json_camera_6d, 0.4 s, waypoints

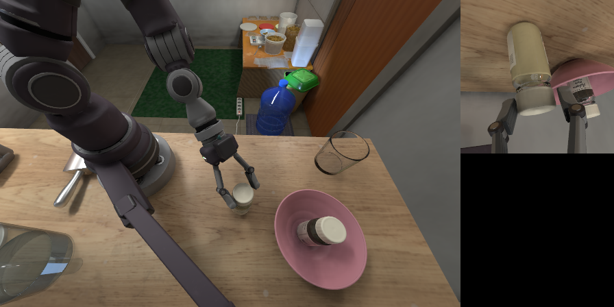R 20 66 276, 43 83 35, 78 -54 33, 44. Camera 1171, 0 -52 -85
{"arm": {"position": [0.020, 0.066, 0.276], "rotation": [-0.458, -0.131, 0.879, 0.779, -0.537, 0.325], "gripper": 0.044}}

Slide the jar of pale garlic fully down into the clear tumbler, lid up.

{"arm": {"position": [0.020, 0.066, 0.276], "rotation": [-0.459, -0.131, 0.879, 0.778, -0.538, 0.326], "gripper": 0.000}}
